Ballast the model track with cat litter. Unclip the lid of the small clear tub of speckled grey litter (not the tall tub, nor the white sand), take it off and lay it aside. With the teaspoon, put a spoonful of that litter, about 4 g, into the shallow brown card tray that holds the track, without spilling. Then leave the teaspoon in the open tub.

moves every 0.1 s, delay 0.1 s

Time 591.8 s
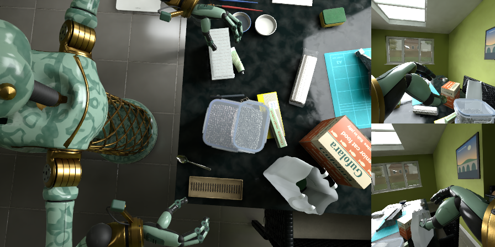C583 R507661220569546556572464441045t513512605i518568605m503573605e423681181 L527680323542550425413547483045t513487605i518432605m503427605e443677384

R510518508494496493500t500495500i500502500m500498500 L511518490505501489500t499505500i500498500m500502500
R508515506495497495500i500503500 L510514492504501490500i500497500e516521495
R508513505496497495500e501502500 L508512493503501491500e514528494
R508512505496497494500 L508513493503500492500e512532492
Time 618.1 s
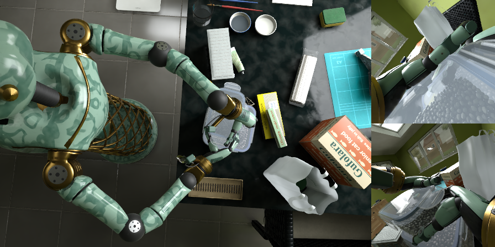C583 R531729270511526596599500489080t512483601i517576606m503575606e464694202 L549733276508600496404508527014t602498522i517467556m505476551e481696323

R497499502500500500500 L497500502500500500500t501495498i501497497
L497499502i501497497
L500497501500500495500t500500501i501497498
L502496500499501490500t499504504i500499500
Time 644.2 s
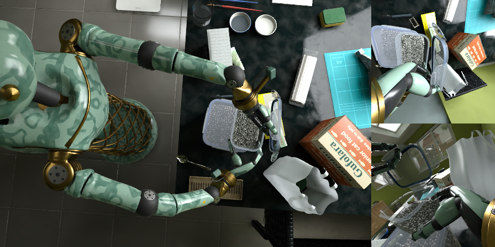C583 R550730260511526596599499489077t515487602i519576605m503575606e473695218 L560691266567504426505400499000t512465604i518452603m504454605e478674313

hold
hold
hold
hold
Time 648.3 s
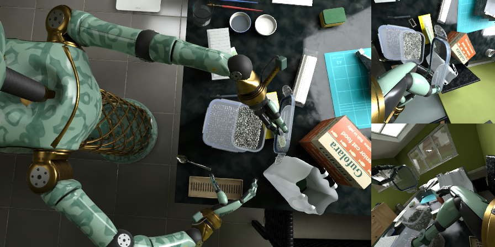C583 R536706234511526596599500489081t513478597i518600597m504601598e462668199 L561671266567503426503400499000t513465604i518452604m503455605e478657313

R497477501e503481503 L493478503e500480500
R497481502e505484505 L493482503e501482500
R497488502e505490505 L493490503e502487501
R498495502 L494497503e500495500
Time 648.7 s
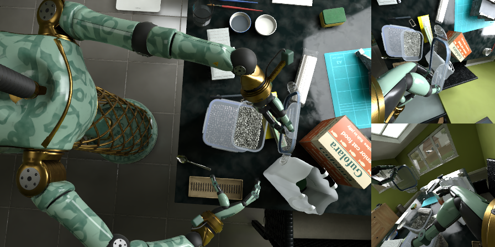C583 R535697234511526596599499489081t513478597i518600597m504601598e462658199 L560662266567503426504400499000t513465604i518452604m503455605e478648313

hold
hold
hold
hold
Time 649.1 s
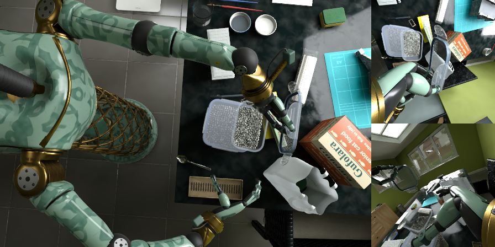C583 R536697234511526596599499489081t513478597i518600597m504601598e462657199 L561661266567503426504400499000t513465604i518452604m503456605e478646313

L492500504
Rt500501501i499498502m500492502
Rt500505503i497495504m500470501
Rt502508505i496491506m501444482
Rt501510505i496490505m501448469
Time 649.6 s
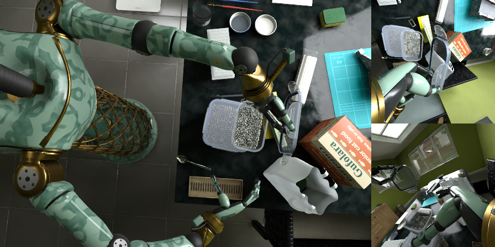C583 R535697234511526596599499489081t513479598i517599599m504590600e462657199 L561661266567503426504400499000t513465604i518452604m503456605e478646313

Rt500507503m499469466
Ri498499500m499488482
Ri499500500m501496491
Rm501499496
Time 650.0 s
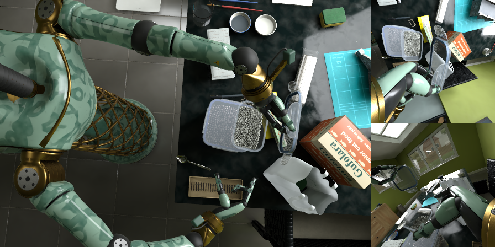C583 R535697234511526596599499489062t513489603i513589604m505538567e462657199 L561661266567504426504400499000t513465604i518452604m503456605e478646313

hold
R497499502499500499500t500508501i500495501 L492500503499501500500e498497500
R495499502494501496500t500512498i500489498 L490500505498502499500
R492499503489503492500t500515492i500488495 L484502508499501497500
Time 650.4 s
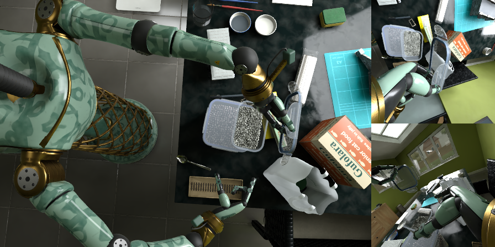C583 R535697234511526596599499489059t513491604i513588604m505537563e462657199 L561661266567503425504400499000t513465604i518452604m503456605e478645313

R491498504488503490500t500513487i500486487 L480503510500501497500t503479490i499513495
R491498504488503491500t500511489i500489489 L480504510500501498500t504475487i499515493m501509495
R490500504484502490500t500510494i500491493 L478505513498502497500t504474486i498517492m501510494
R490501505479502489500t501511498i501491498e486501489 L470507517497504494500t503480491i497514494m501508496
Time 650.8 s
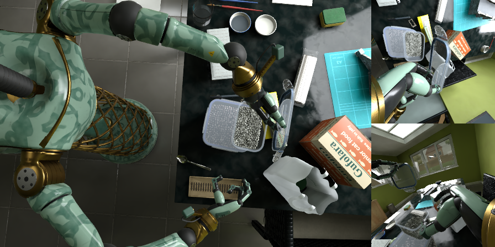C583 R533697235519540590598484486031t514509593i513569594m505537563e457654195 L555661269565499424499400501000t513465604i520452604m503456605e472628315

R489501506477502488500t501511499i501489499 L464508519498505493500t503480489i495514492m501510494
R488500507476500489500t500503499i501497499m500499499 L463508518498506493500t503476487i495517491m501510494
R488500507475499491500t499496500i500501500 L462509517497507493500t504475486m502511494
R488502508473496493500t500501500i500497500 L461510517497507492500i499518491m503510494
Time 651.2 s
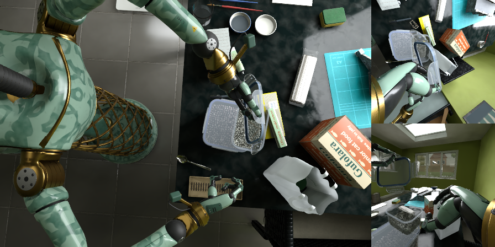C583 R529698236530563572593464493015t514520591i514558591m505537563e449656189 L541664275560489421489401505000t513463603i517452604m501457604e468620336

R487503509472493494500t500500499i501494499 L461511518497507491500
R488501509471491495500t500501500i500497500 L461512520496507490500t503475486
R488501508470489496500t500504500i500499501 L459513520495507490500
R488502507470486497500t501505499i501496499e509489503 L458515520495508489500m501508495
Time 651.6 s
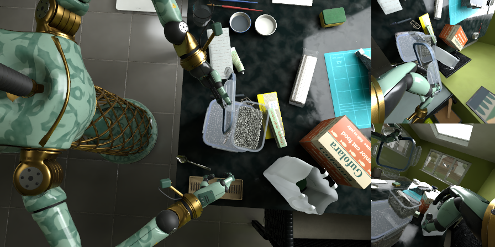C583 R525700237532585542588457519014t514519590i515556591m505536562e444660186 L524667283549478416476404512000t514463603i518452604m503458604e467640366

R488502507471483498500t501512496i502488495m500500498e511489505 L457517520495509489500e471545532
R489502507475483499500t500500499i500499500m500501500e508493503 L461516518496508490500e470538524
R492502505481485500500t500499501i499504502e511489506 L469514515497506492500e473526517
R493502504485487501500 L475513511497505493500i499518490m502509495
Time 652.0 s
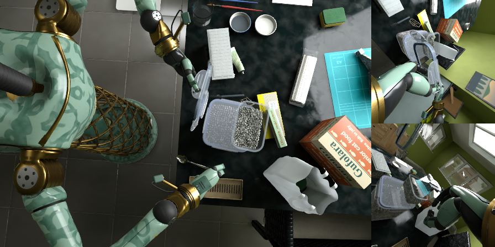C583 R520701239529595510578470555003t515527588i516549589m506536561e447656187 L506672291535465413462410521000t514463603i518452604m502458603e454659380

R494502503486487501500m500500501 L477512510497505494500
R493502503485484500500 L478510509497505495500
R492502503484482500500 L480508508498504495500t500482491i500513494m500504498
R491502504483480501500 L484507506499503496500t498484493i500512495m500502499
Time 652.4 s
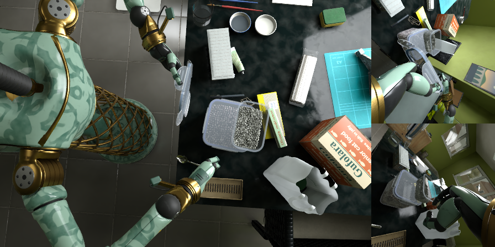C583 R518702240528596494563486576009t514524590i514555592m506537562e450652190 L496677296526458413455415528000t515463603i516452603m504459603e443666385

R490503504481476501500 L491504503
R492503503484479501500 L496502501
R496501501492489500500
R498500500498497500500
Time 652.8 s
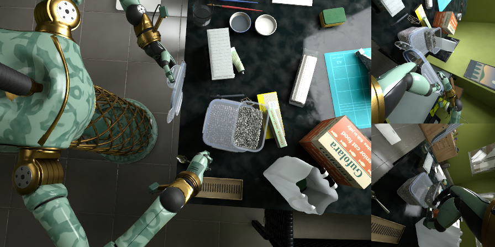C583 R514703241532593479535509593009t514524590i514555592m506537562e454648193 L492678298522457413453417530000t515463603i516451604m504459604e439668386

R498500500
Lt497484492i501514494
hold
hold
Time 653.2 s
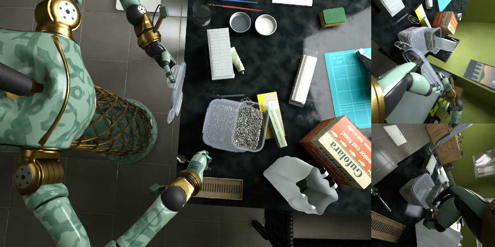C583 R514703241532592479533510594009t514524590i514555592m506537562e454648193 L492678298522457412453417530000t515463603i516451604m504459604e439668386

R499501499
hold
hold
R499500500
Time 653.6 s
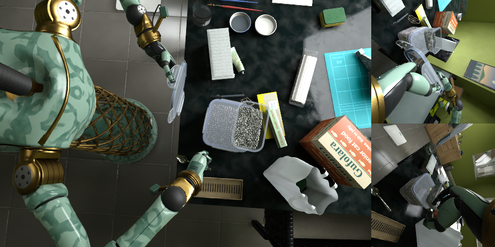C583 R514703240532592479533510594009t514524590i514555592m506537562e454648193 L492678298522457413453417530000t515463603i516451604m504458604e439668386

hold
Lt496484493
R498502500e502505501 L497503500
R498506500e502510501 L498507500e501508499
R499511500e502514501 L498512500e501513499
R499516500e502517501 L497516500e501517500
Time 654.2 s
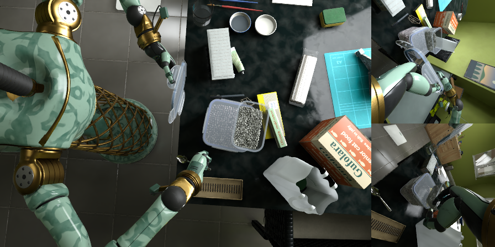C583 R514705240532592479533510594009t514524590i514555592m506537562e454650193 L492680298522457413453417530000t514463604i516451604m504458604e439669386

R499520500e502521501 L497520500e500522500
R499524500e502524501 L498525501e500525499
R498528500e503524502 L498528500t495484492i501515494e500527499
R498526500e503523502 L497526500e500526499
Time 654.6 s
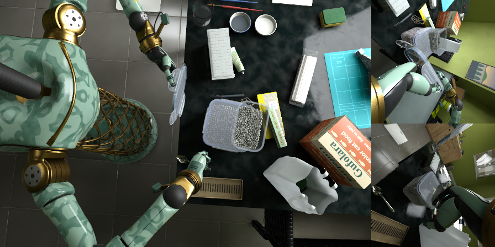C583 R515714240532592479533510594009t514524590i514555592m506537562e454659193 L492689298522457413453417530000t514463604i516451604m504458604e439678386

R498523500e502523501 L497524500e500524499
R498520500e502522501 L497521500e501522499
R499520500e502521501 L498520500t498482491i497511494m500507497e501521500
R499520500e502521502 L498521500e501522500
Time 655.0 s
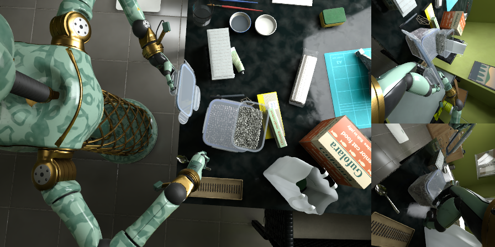C583 R514725240532592479533510594009t514524590i514555592m506537562e454669193 L492699298522457413453417530000t512464604i520455603m504455605e439689386

R499521500e502522501 L498522500e501522500
R498522500e502522501 L497522500e500522500
R498522500e502522501 L497522501e500522500
R499521500e502522501 L497521500e501522500
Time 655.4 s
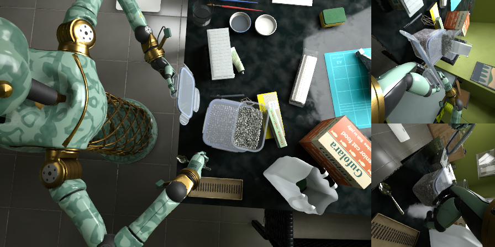C583 R514734240532592479533510594009t514524590i514555592m506537562e454679193 L492709298522457413453417530000t512465604i520456603m503455605e439698386

R499520500e502522501 L498521500t500481491i497510495m501508496e501522500
R499521500e502522501 L498522500e501523499
R498521500e502522501 L498522500e501522500
R498521500e502522501 L498521500m500506497e501522500
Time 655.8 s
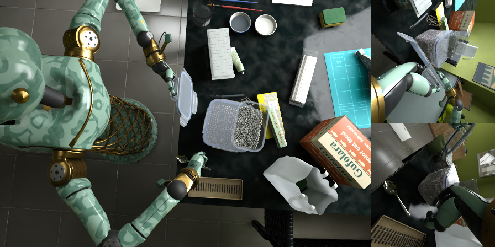C583 R514744240532592479533510594009t514524590i514555592m506537562e454688193 L492719298522457413453417530000t512465604i518455603m504456605e439708386

R499521500e502522501 L498521501e500522500
R499522500e502523501 L498522501e500523500
R499522500e502523501 L498522500e501523499
R499520500e502521501 L498520500e501521500
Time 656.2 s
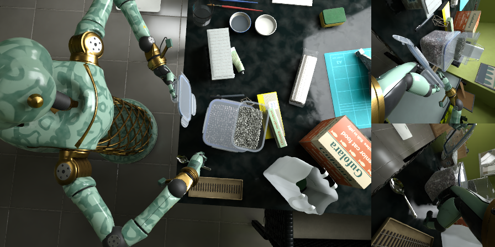C583 R514753240532592479533510594009t514524590i514555592m506537562e454698193 L492728298522457413453417530000t512465604i517455603m504456605e439717386

R499515500e501519501 L498516500t501481492i499509496m500507497e501518500
R498510500e501514501 L498511500e501512500
R498505500e502508501 L497505500
Re502503501
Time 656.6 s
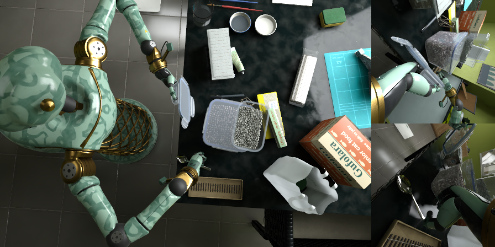C583 R514760240532592479533510594009t514524590i514555592m506537562e454706193 L492735298522457413453417530000t512464604i517454603m504456605e439725386

L498501500
hold
hold
L504509498503501496500t502482491m500508495
L510516495507502492500
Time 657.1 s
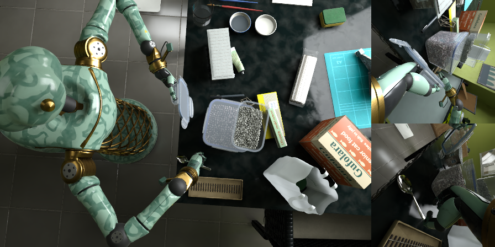C583 R514761240532592479533510594009t514524590i514555592m506537562e454707193 L492735298522457413453417530000t512464604i516454603m504455606e439725386

L510518494509502492500t502480490i500511495
L507519495509502495500t502477488i500513493m500509495
L500519497507501500500t503475486i500515492
L494519498506501505500t504473485i501515492m501510494
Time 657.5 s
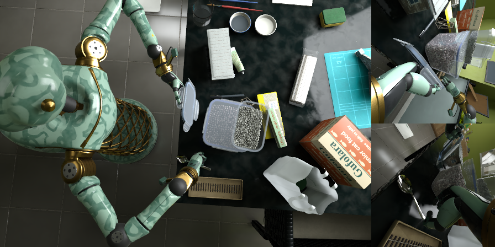C583 R514761240532592479533510594009t514524590i514555592m506537562e454707193 L496743295515465407446419522000t512464604i516454603m503456605e445726384

L491520498505501510500m503512493
L490519498505501512500m503514492
L489519498506501514500
L490519499506501515500
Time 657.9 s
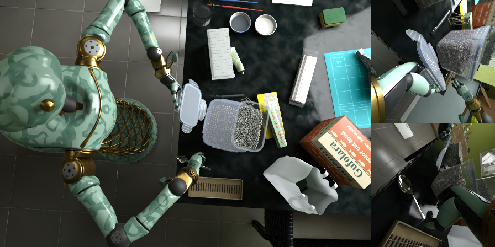C583 R514761240532592479533510594009t514524590i514555592m506537562e454707193 L493751295517475405457411516000t508464603i517457602m501454605e448724383

L491518499506501515500t510473485i499510495
L492516499507501515500
L493516500507501515500t513473485i500506497
L494516500507501515500t516474486i502504498m500517490
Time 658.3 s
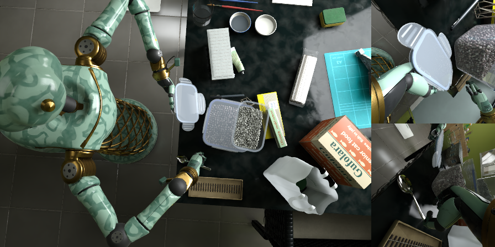C583 R514761240532592479533510594009t514524590i514555592m506537562e454707193 L490759294520488403478403508000t504463602i515461600m505452606e453716381

L496515500507501515500t518474486
L497513500506501514500t518473485m500519489
L498508500504501508500t515476488m501518490
Lt513482492i499505498m502515492
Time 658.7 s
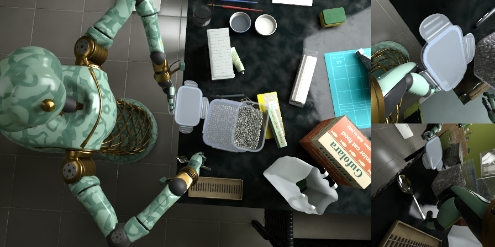C583 R514761240532592479533510594009t514524590i514555592m506537562e454707193 L488766294520502402500400498000t508463603i518458602m503452606e462707374

L498500500500500500500
Lt512482491
Lt510480491i498509496m503510494
hold
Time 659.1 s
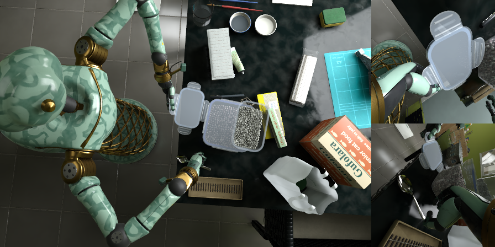C583 R514761240532592479533510594009t514524590i514555592m506537562e454707193 L488767294519503402502400497000t514465604i518454603m501458604e463706373

Lt504477489i499511495
Lt504475486i500512494m503509494
Lt504472484i501514493m503510493
L499501500t504473484i501513493
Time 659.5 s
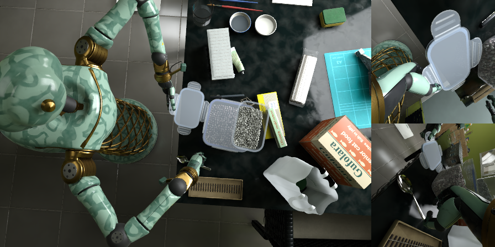C583 R514761240532592479533510594009t514524590i514555592m506537562e454707193 L488767294519503402502400497000t515464604i516455603m501458604e463706373

L500504500t504472484i502513494m503511493
L500505500t503473485
hold
R499500501
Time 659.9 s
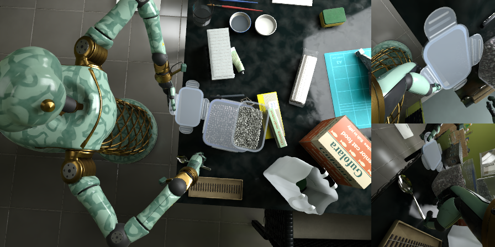C583 R514761240532592479533510594009t514524590i514555592m506537562e454707193 L489768294519503402502400497000t515463604i514454603m502457604e463707373

L499501500
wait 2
Lt502473485m502512493
Lt501480490i502511495m502511494
Lt500494498i502494501m501500499
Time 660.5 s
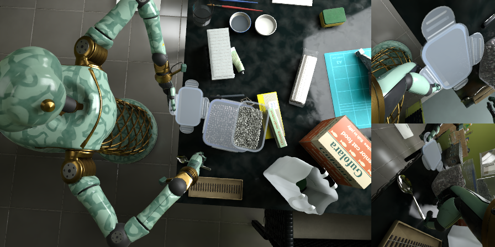C583 R514761240532592479533510594009t514524590i514555592m506537562e454707193 L489768294519503402502400497000t515463604i515454603m503457604e463707373

Lt498525504i500464501m500474503
Lt499556494i502443491m498449496
Lt498559489i502446485m501443489
Lt498540486m502457484
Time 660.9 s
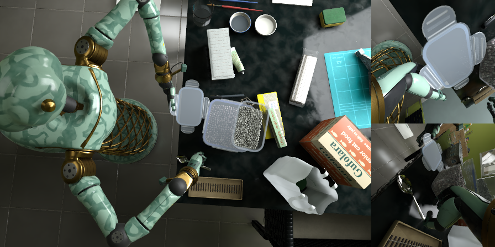C583 R514761240532592479533510594009t514524590i514555592m506537562e454707193 L489769294519503402502400497070t514499606i516411602m501421606e463707373

Lt500522487m502478488
Li500496497m501492494
hold
R499504500 L496501504t500503497m500499499
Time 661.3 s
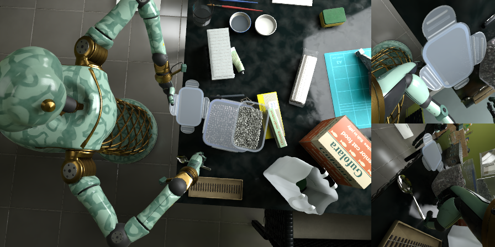C583 R514761240532592479533510594009t514524590i514555592m506537562e454707193 L489769294519503402502400497080t513529591i518390590m503390591e463707373

R499511500 L492503511
R499515500 L489503517
R499515499 L488503521
R498514499500501500500 L489502523
